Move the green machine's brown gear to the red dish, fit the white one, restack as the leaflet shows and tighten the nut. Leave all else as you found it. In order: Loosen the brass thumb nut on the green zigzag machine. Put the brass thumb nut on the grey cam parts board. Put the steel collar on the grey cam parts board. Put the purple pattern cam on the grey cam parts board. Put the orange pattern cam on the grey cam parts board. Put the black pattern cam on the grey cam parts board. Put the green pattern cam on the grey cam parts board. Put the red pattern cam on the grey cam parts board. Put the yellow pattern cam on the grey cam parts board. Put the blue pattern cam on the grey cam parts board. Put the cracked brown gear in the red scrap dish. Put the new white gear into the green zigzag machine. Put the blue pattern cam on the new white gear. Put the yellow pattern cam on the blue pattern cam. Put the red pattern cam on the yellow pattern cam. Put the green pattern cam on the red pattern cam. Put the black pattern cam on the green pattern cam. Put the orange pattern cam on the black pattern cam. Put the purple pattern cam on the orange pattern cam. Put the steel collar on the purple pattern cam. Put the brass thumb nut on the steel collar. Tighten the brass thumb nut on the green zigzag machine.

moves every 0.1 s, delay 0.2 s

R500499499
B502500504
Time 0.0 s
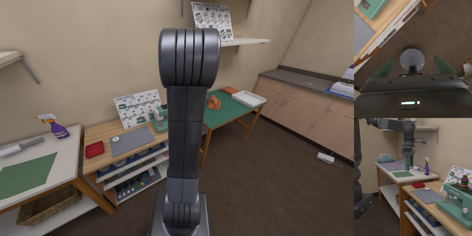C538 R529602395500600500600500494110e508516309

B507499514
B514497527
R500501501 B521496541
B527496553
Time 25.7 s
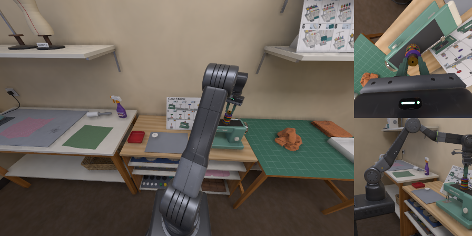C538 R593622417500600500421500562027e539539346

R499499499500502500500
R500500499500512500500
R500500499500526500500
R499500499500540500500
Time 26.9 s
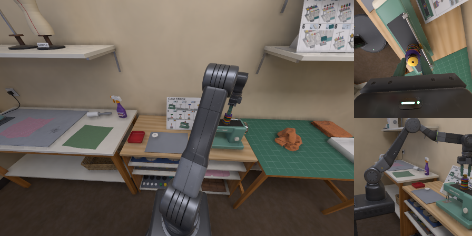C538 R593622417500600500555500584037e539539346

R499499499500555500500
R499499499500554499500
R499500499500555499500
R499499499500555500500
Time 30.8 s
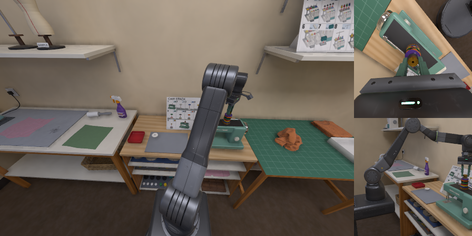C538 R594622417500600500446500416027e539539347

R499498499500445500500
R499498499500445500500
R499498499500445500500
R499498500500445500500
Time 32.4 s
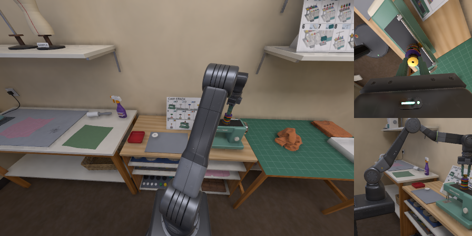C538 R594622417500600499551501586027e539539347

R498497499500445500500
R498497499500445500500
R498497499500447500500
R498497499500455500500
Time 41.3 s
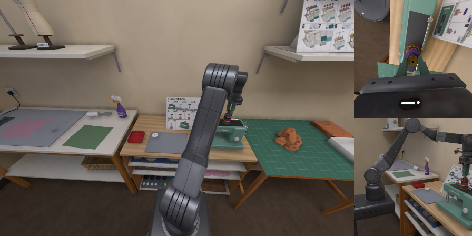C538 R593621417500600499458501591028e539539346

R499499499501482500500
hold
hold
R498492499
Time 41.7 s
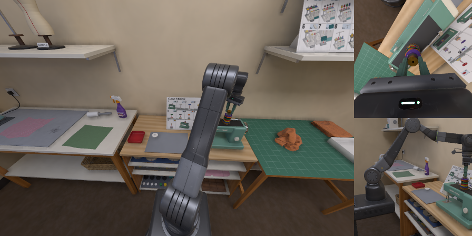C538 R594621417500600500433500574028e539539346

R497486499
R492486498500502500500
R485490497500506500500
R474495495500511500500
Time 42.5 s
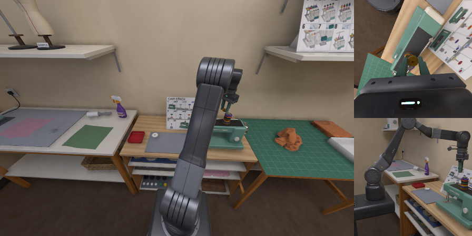C538 R579617415500600500449500586028e530532340

R456508492500519500500
R457509491500518500500
R457510492500518500500
R457510492500518501500
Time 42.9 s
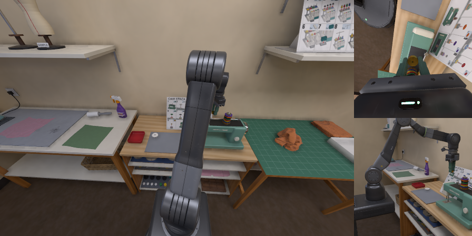C538 R563620412500600500472500596028e524528336

R457510492500518501500
R457510492500519500500
R457510492500519500500
R458510492500518500500
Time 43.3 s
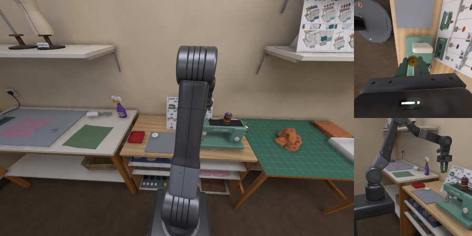C538 R542626409500600500503500600028e514524331

R458510492500518500500
R457510492500519501500
R458510492500519501500
R458510492500518500500
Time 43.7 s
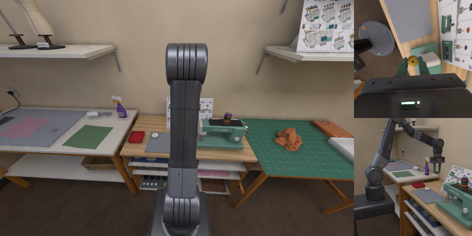C538 R524631406500600500530500595028e507523329

R458511491500518500500
R458511492501519500500
R458511492500519501500
R459513492500518501500
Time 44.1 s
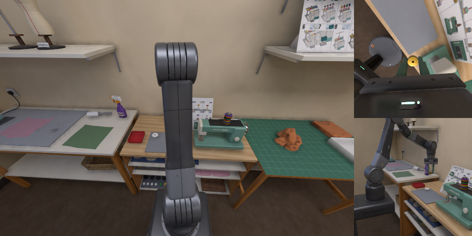C538 R506636402501600500556500583028e501523328

R461517492500518500500
R464522493500518500500
R467527493500519501500
R473532494500519501500
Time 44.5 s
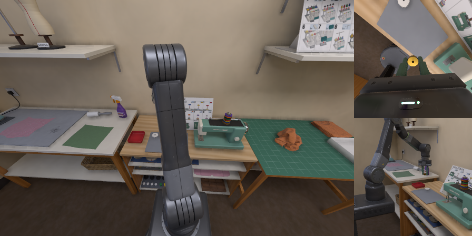C538 R489644399501600499576500565028e493524330

R478536495500518500505
R484540497501518500500
R489541498501519501500
R495542498500519501500
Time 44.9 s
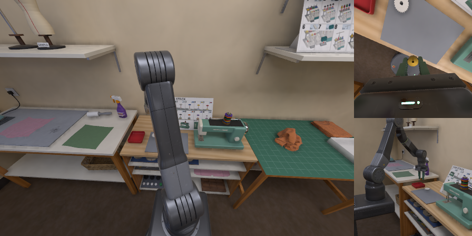C538 R479659398501600500591500541028e485530338

R498543498500518500500
R500543498500518500500
R500542498501518500500
R501537499501516500500
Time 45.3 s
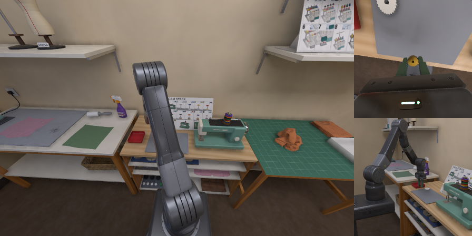C538 R477676397500600499598500518028e481537347

R500531499500513500500
R500522499500508500500
R501514499
hold
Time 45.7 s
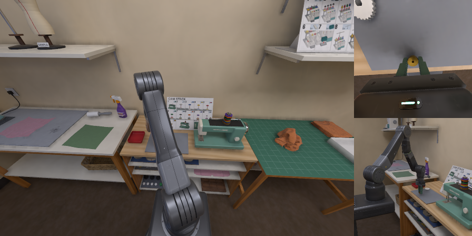C538 R477692397500600499600500495028e476550358

R501500499
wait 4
R501499499
R502499499
hold
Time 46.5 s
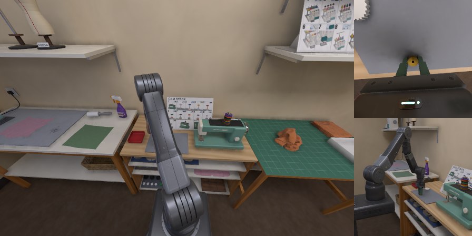C538 R477694397500600499600500495028e475551360

hold
hold
R500500500500500500516
hold
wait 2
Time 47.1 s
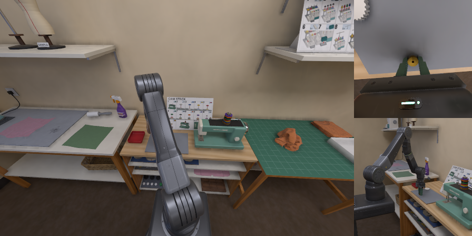C538 R477694397500600499600500495028e475551360

R501499499
hold
R501494499501500501504
R501486499
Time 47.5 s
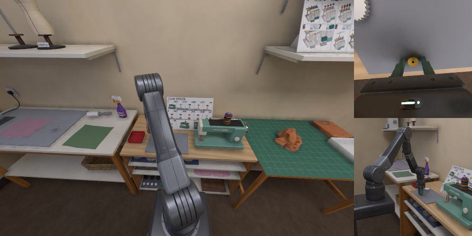C538 R477694397500600499600500495044e476551360

R501472499500500500500
R500459499
R500449499
R501446499
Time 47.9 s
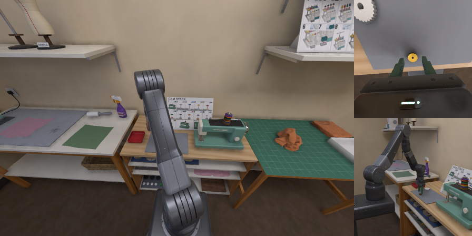C538 R477686397500600500600500495048e477546356

R505445500
R509446501
R516448502
R525452503
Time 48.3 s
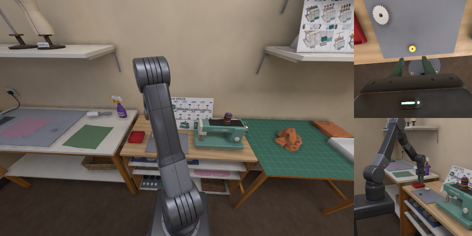C538 R479662397500600500600500495048e484533342

R534458505
R541465506
R546473507
R550479508
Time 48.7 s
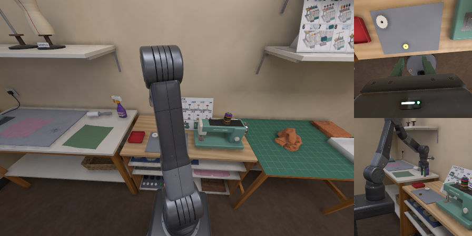C538 R493641400500600500600500495048e495523329

R552484508
R553485508
R553485508
R552486508
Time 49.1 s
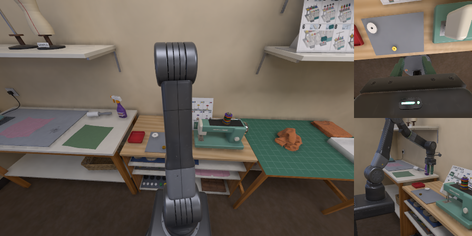C538 R512634403499600500600501495048e502522328

R552486508
R552486508
R553486508
R553486508
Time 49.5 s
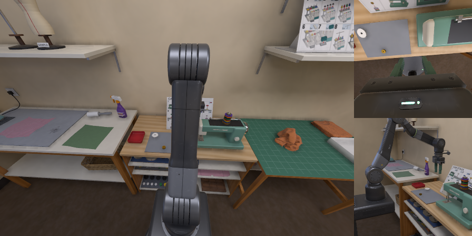C538 R537627408499600500600501495048e513524331

R552486507
R552486507
R552486508
R552487508
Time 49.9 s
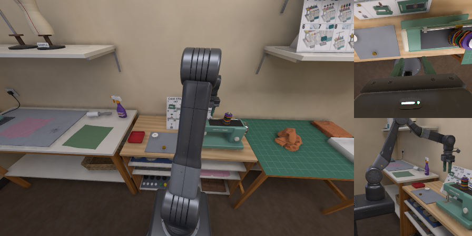C538 R557622411499600500600501495048e519526334

R552489508
R551492507
R545495506
R534498505
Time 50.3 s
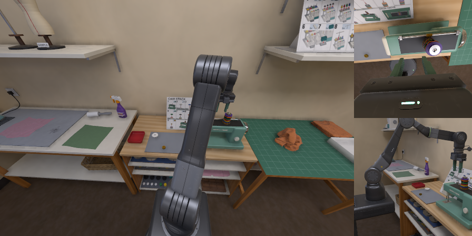C538 R582617415499600500600501495048e532533342

R522502503
R511507501
R504507500
R500504500
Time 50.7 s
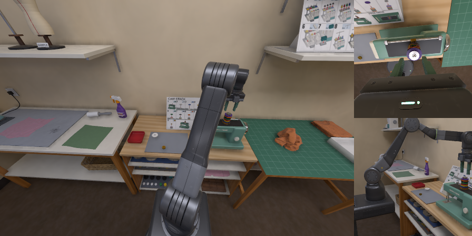C538 R593618417500600500600500495048e539538346

R499500499
hold
hold
hold
hold
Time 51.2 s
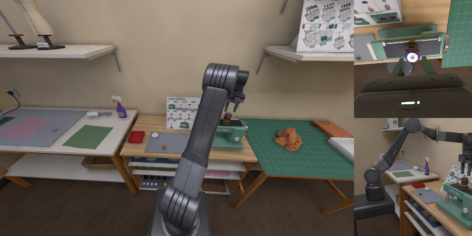C538 R594619417500600500600500495048e539539346

R497499499
hold
hold
hold
R499506500
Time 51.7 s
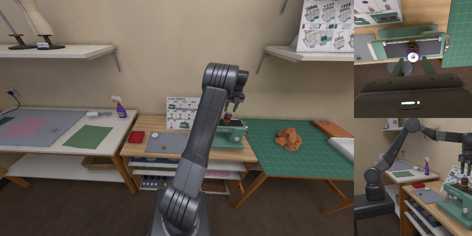C538 R593619417500600500600500495048e539538346

R499513500
R499513499
R499508498
R499504499
hold
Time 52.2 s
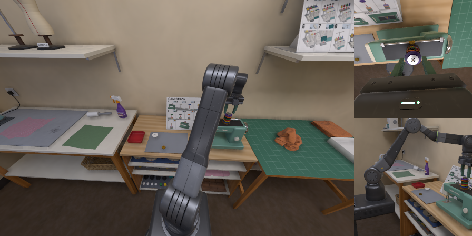C538 R593624417500600500600500495048e539539347

hold
R499499499500500500460
R499499499500500500460
R499499499500500500460
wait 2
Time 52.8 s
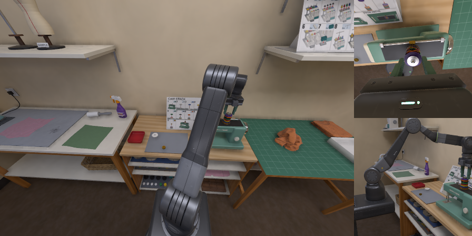C538 R594625418500600500600500495048e539540347

R499499499500500500469
hold
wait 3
R499490499
R499482499
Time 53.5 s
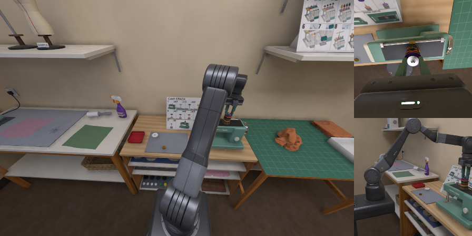C538 R594625418500600499600500495031e539540347

R496479499
R492481499
R484487501
R475495502
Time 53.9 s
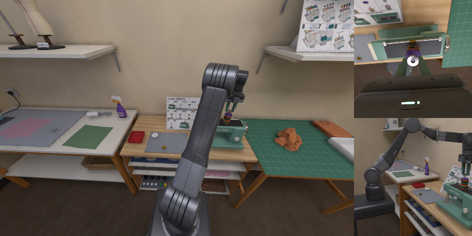C538 R592617418500600500600500495031e538538346

R462502504
R451504505
R446507505
R445510505
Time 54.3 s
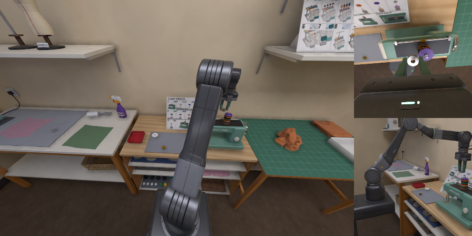C538 R577618419500600499600500495031e530534344

R445513506
R446513506
R446513506
R446513506
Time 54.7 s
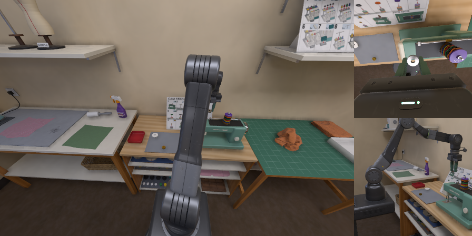C538 R557622422500600499600500495031e522532343

R446514506
R446514505
R446513505
R446513506
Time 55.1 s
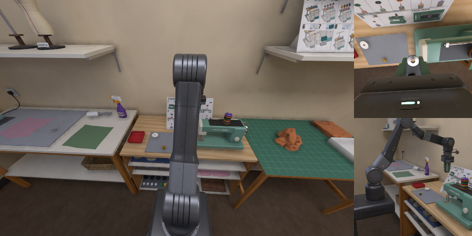C538 R531629425500600499600500495031e510531344

R446514506
R447515506
R448516505
R449520505
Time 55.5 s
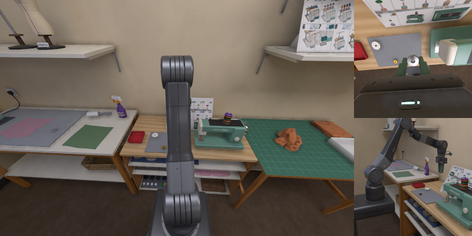C538 R510635427500600499600500495031e503533346

R453527505
R459534504
R467541504
R475547503501500500506
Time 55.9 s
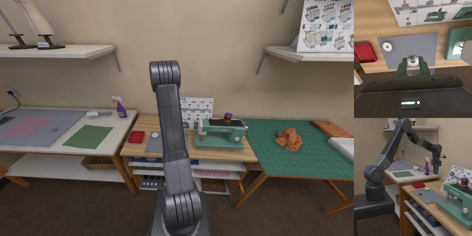C538 R489645430500600499600500495031e493537350

R485551501
R492553500
R498554499
R500553499
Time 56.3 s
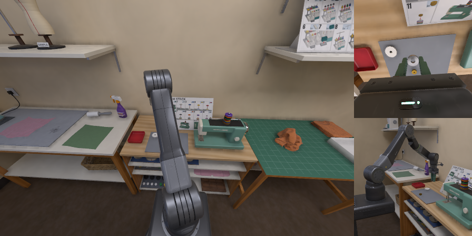C538 R480670431500600500600500495031e484550362

R501546498
R501536499
R501524499
R501515499
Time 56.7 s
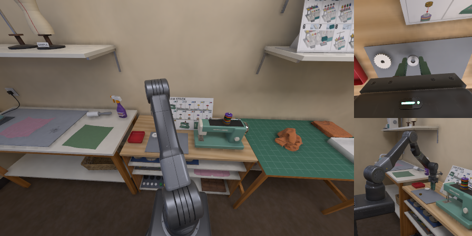C538 R479690431500600500600500495031e481561370

R500506499
R500501499
hold
hold
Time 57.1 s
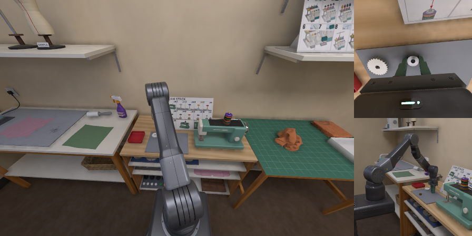C538 R479694431500600500600500495031e481564372

R501500499500500500517
hold
hold
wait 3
R500494499500500500515
